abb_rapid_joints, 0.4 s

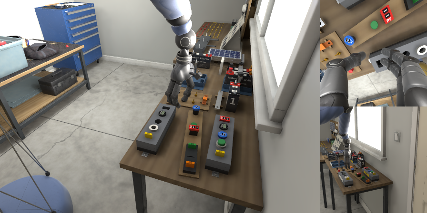R joints -42 125 11 98 -50 21 -51, 685 -658 116, 0 1 -100, -99 11 0, 40, tips 0 -32 177, 15 30 178, -15 30 178. Torso joints 687. Base. Camera 60 -1063 585, 63 53 -56, 64 -77 0
MoveAbsJ [-41.7,125.2,10.7,97.9,-50.3,20.7,-51.4], vmax, fine, tool0;
g_MoveTo 40.2;
Set_thumb [0.0,-32.4,177.0];
Set_index [15.2,30.2,178.3];
Set_middle [-15.2,30.4,178.3];
Set_torso [686.9];
Set_base [0.0,0.0,0.0];

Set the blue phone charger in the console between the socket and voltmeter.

MoveAbsJ [-52.5,129.8,16.0,83.4,-48.6,27.3,-47.7], vmax, fine, tool0;
g_MoveTo 40.1;
Set_thumb [0.0,-31.8,176.9];
Set_index [15.2,30.4,178.2];
Set_middle [-15.2,30.5,178.2];
Set_base [0.0,-0.1,0.0];
